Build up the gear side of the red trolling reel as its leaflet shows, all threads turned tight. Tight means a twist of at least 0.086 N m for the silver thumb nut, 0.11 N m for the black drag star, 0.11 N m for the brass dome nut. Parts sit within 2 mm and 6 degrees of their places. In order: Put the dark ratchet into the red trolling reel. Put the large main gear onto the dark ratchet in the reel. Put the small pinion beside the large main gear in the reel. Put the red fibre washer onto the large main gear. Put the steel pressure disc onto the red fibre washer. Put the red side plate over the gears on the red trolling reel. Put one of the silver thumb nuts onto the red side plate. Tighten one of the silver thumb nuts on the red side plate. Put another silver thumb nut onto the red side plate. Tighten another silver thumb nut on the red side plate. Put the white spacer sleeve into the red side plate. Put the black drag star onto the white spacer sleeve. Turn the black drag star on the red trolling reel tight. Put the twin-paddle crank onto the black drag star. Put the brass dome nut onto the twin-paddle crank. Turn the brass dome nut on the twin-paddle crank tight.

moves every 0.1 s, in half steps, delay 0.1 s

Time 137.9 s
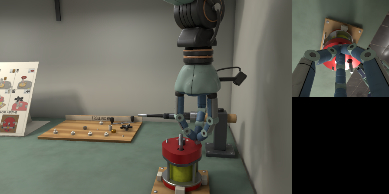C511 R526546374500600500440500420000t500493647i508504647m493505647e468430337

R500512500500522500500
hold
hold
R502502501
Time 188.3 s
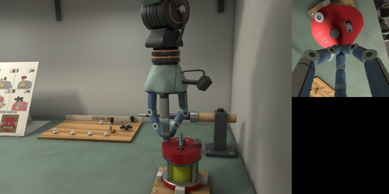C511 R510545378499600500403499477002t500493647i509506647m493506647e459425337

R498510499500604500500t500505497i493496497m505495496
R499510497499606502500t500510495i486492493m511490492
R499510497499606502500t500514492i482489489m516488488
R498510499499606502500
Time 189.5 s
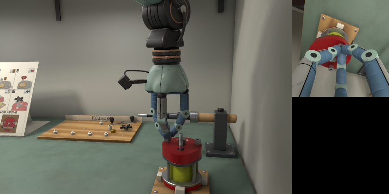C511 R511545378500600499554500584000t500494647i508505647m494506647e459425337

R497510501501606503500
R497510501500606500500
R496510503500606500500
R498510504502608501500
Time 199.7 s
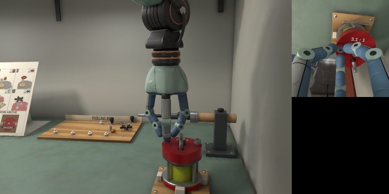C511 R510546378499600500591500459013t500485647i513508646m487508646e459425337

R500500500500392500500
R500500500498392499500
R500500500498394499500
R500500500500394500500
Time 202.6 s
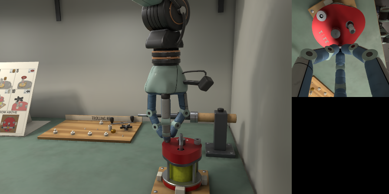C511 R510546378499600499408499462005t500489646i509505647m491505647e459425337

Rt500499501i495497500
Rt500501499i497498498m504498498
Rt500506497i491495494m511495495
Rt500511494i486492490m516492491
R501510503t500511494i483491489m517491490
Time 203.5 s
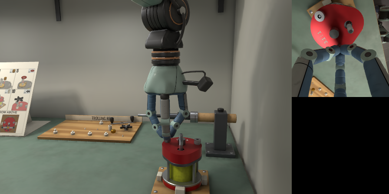C511 R510546378499600499405499468001t500491645i507503646m492504646e459425337

R504510502502590501500
R504510502502604501500
R504510502500608500500
R502510501500608500500
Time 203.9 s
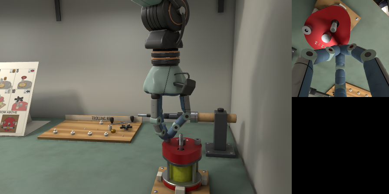C511 R510546378499600500405500532001t500491645i507503646m492504646e459425337

R503510499500608500500
R503510499500608500500
R503510499500608500500
R501510498500606500500
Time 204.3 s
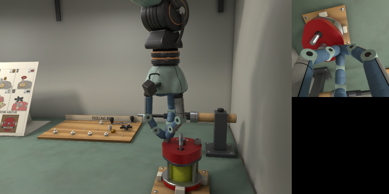C511 R510546378500600500458500591001t500491645i507503646m492504646e459425337

R501510498499608502500
R502510496499608502500
R500510496500606500500
R499510497500608500500
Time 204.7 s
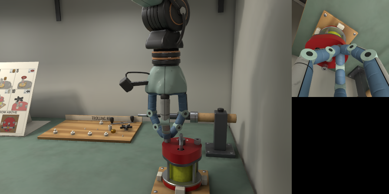C511 R510546378500600500536500593001t500491645i507503646m492504646e459425337

R499508497499608502500
R497510496499606502500
R497510496499608502500
R496510498499608502500
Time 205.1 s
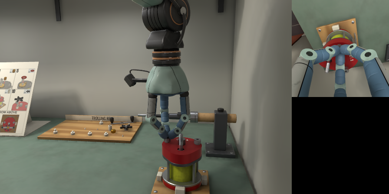C511 R511546378500600499592500539001t500491645i507503646m492504646e460426337

R496510498502606501500
R496510498502606501500
R496512500499606502500
R496512500499608502500
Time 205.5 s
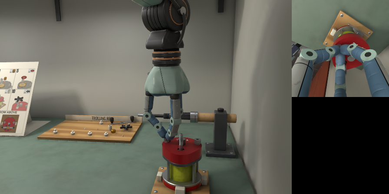C511 R511546378500600500592500461001t500491645i507503646m492504646e460425337

R496512500501606503500
R496510503502606501500
R496512503500606500500
R496510503501608503500
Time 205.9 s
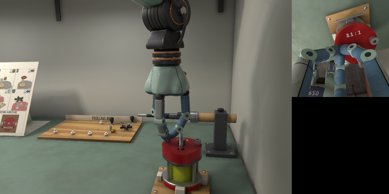C511 R511546378500600499536499407001t500491645i507503646m492504646e459425337

R498510504501608503500
R498512504500608500500
R498512504500600500500
R500512504502562501500
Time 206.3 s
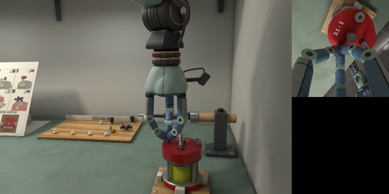C511 R510546377500600499458499409001t500491645i508503646m492504646e460425337

R500512504502522501500
hold
hold
R501500503500500500500t500509495m515491490
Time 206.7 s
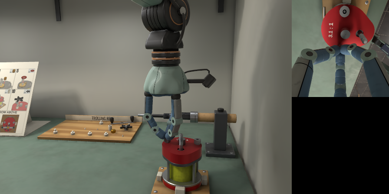C511 R510546377499600499442499418001t500491645i508503646m492504646e460425337

R500498504500492500500t500506497i489495493m511494493
R500498504500454500500t500499500i498500498m502499498
R501498503500414500500t500494502i505503500m496503500
R501500503500394500500i506503500m494504501
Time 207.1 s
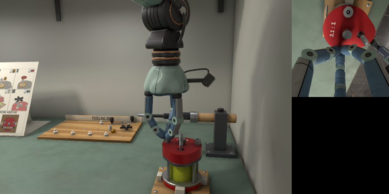C511 R510546378499600499463499407001t500492644i508505646m493504645e459425337

R499500502500390500500i506503501
R500500500500390500500i503501501m497502501
R500500500500390500500
R500500500500388500500
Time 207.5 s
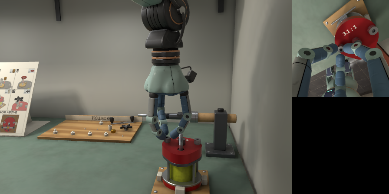C511 R510546378500600499543499410013t500486646i513507646m487507646e459425337

R500500500500390500500i499500500
R500500500500390500500
R500502500500390500500
R500502500500388500500
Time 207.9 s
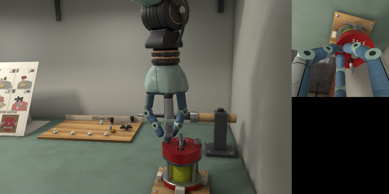C511 R510546378500600499596500472013t500486647i513507647m487507646e459425337

R500500500500392500500
R500500500500392500500
R501500498498392499500
R501500498498390499500
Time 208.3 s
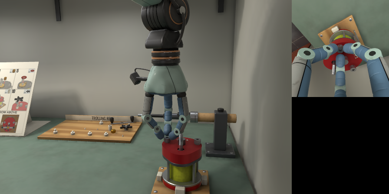C511 R510546378500600500585500552013t500486647i512507647m487507646e459425337

R500500500500390500500
R500500500500390500500
R500500500498390499500
R500500500498392499500
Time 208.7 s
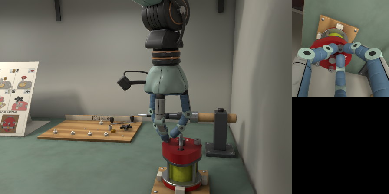C511 R510546378500600500518500598013t500486647i512507647m487507646e459425337

R499500502500392500500
R500500500500388500500
R500500500498390499500
R500500500498392499500
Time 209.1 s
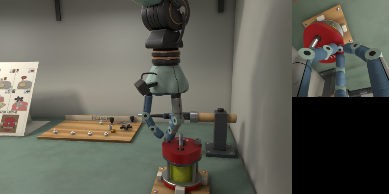C511 R510546378499600500440500580013t500486647i512507647m487507646e459425337

R500500500500390500500
R500500500500392500500
R500500500500398500500
R500500500500436500500
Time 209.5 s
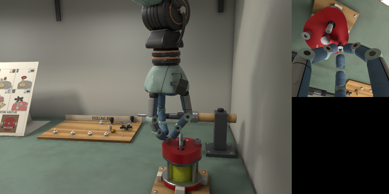C511 R510546378499600500401499510013t500486647i512507647m487507646e459425337

R500500500500478500500
hold
hold
R500502500t500505500i496497500m504498500
hold
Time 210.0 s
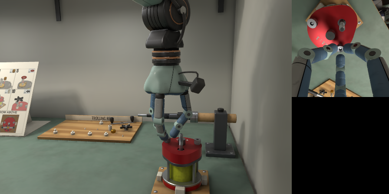C511 R510546378499600500400499491013t500486647i512507647m487507646e459425337

R500502500t500505500i496497500m504497500
R500502500t500505500i495497500m504497500
R500506500500524500500t500505500i500500499m504497500
R500508500500566500500t500505500m505497500
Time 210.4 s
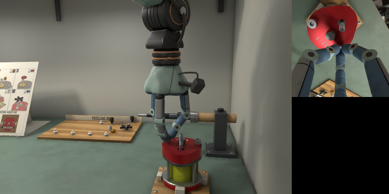C511 R510546378499600500400499494003t500492647i509505648m491505647e459425337

R500510500500596500500t500506496i491495495m508495495
R498510499499606502500t500517489i476487485m521486484
R498510499499606502500t500527480i465480471m532479469
R500510500500608500500t500531477i463479465m535479465
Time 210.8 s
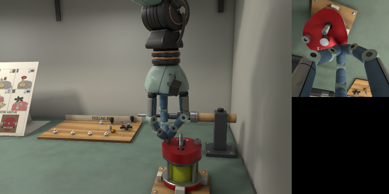C511 R510546378499600500419500559000t500493647i508505646m493504647e459425337

R500510500500608500500
R501510498499606502500m536480464
R501510498499608502500
R501510498500606500500
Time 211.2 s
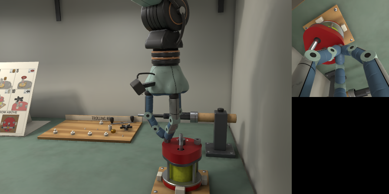C511 R510546378499600499486501599000t500493647i507505646m493503647e459425337

R498510499500608500500
R498510499499606502500
R498510499501608503500
R498510499500608500500
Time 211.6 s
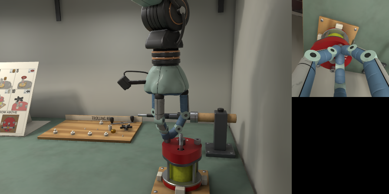C511 R511546378500600499562501578000t500493647i506505646m492503647e459425337

R498510499500606500500
R498510499501608503500
R498510499501606503500
R497510501499608502500
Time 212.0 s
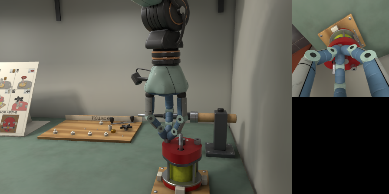C511 R511546378500600500599500511000t500493647i507505647m493503647e460425337

R497510501500592500500
R497510501502564501500
R497510501502546501500
R497510501499538502500
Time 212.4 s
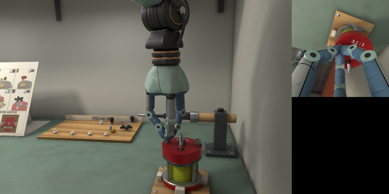C511 R511546378500600500588500453000t500493647i507505647m493503647e459425337

R497510501499536502500
R497512501502538501500
R497512501502530501500
hold
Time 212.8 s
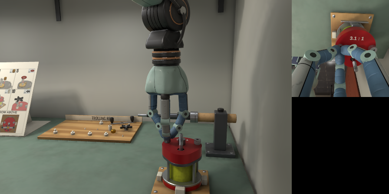C511 R511546378500600500573500431000t500493647i507505647m493503647e459425337

R498512504499504502500
hold
hold
R497512501500508500500
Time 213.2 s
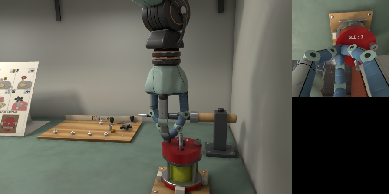C511 R511546378500600499570500429000t500493647i507505647m493503647e460426337

R497510501502522501500
R497510501502532501500
R499512502500536500500
R498512504500528500500
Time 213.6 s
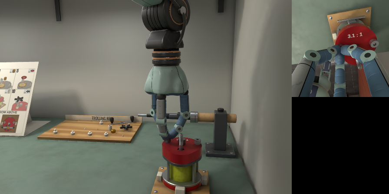C511 R511546378500600499557499418000t500493647i507505647m493503647e459425337

hold
hold
hold
R499512502501508503500
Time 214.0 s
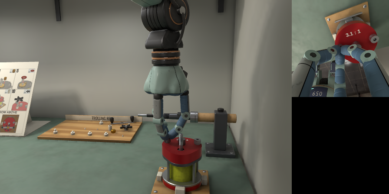C511 R510546378500600499549499413000t500493647i507505647m493503647e459425337

R499510502501522503500
R498510504500532500500
R498512504500536500500
R499512502502528501500
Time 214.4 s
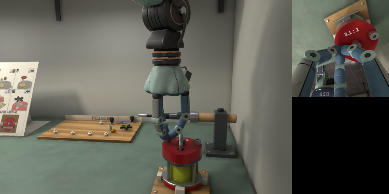C511 R510546378500600499534499406000t500493647i507505647m493503647e460426337

hold
R498512504500504500500
hold
hold
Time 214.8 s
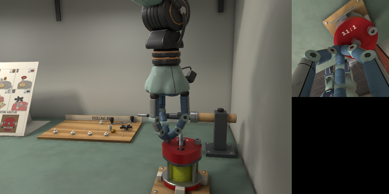C511 R510546378500600499525499403000t500493647i507505647m493503647e459425337

R499512502502508501500
R499512502502522501500
R498510504500524500500
R498510504500514500500
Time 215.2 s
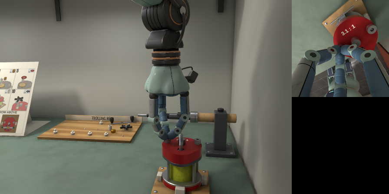C511 R510546378500600499516499401000t500493647i507505647m493503647e459425337

hold
hold
R499510502502504501500
R499512502502516501500
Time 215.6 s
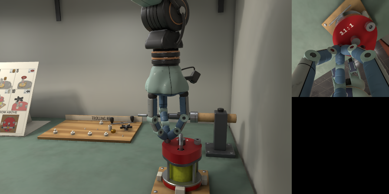C511 R510546378500600499512499401000t500493647i507505647m493504647e459425337

R499512502500526500500
R498512504499520502500
hold
hold
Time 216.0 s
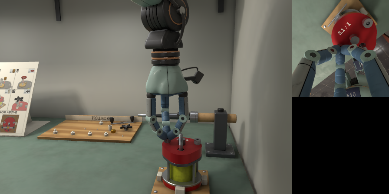C511 R510546378500600499500499400000t500493647i507505647m493504647e460425337

R499512502502504501500
R499510502502516501500
R499510502500526500500
R501510503500518500500
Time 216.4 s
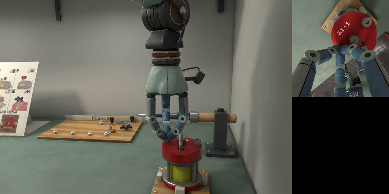C511 R510546378500600499492499400000t500493647i507504647m493504647e459425337

hold
hold
R502504501500500500500t500527480i467480469m532482469
R501508503500502500500t500513490i481489485m518490485
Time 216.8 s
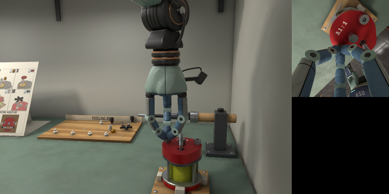C511 R510546378500600499488499401000t500493647i507504647m493504647e459425337

R501510503502504501500t500496498i501500497m499501497
Rt500489500i508505500m491505500
Rt500488501i509505501m490506501
Rt500488502i510506502m489506502
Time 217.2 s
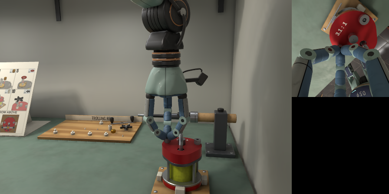C511 R510547378499600499486499401013t500484646i512507645m488507646e460426338

Rt500496501i505503501m495503501
Rt500501500i502501501m499500500
R500500500m502499500
R500500500
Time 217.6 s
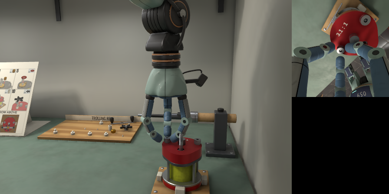C511 R510547378499600499486499401021t500481646i515509646m483509646e460426338

R499490502i501500501
R498472504
R495452511501496498500
R491436522503490495500
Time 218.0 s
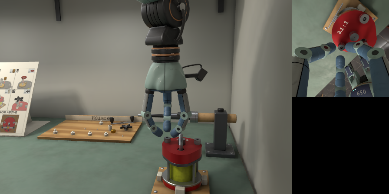C511 R510541379500600500487500401021t500482646i516510647m484509646e457423336

R487424536509484487500i499499499
R481422547514474476500
R477432551520468470500
R476442553523464467500
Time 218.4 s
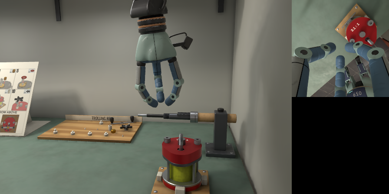C511 R507525389516598511506511401020t500482646i516509646m485509646e446415330

R479454547524464470500
R480460548524464470500
R480462548520462470500
R480466550518460469500
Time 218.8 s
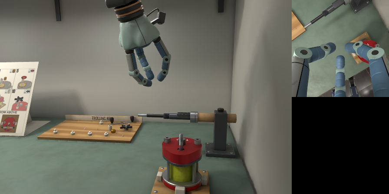C511 R503516401531589534537521410020t500482646i515509646m485509646e437411323

R478470554515458470500
R477474555509458469500
R477476560504458470500
R472482566495456473500
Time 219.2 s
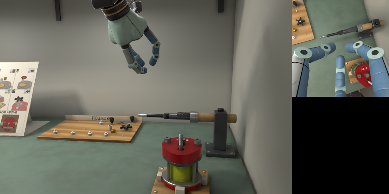C511 R498509414537578551568515429020t500482646i515509646m485509646e434410322

R472490566490456475500
R472496566487454476500
R470506565487454476500
R468514564489454477500
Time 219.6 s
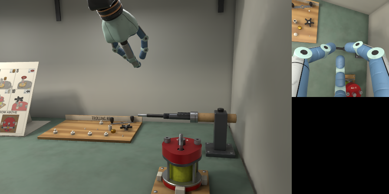C511 R492508428532576556590495456020t500482646i515509646m485509646e436412329

R466522564488454474500
R469528558488456474500
R468536556487456476500
R467544553482456478500
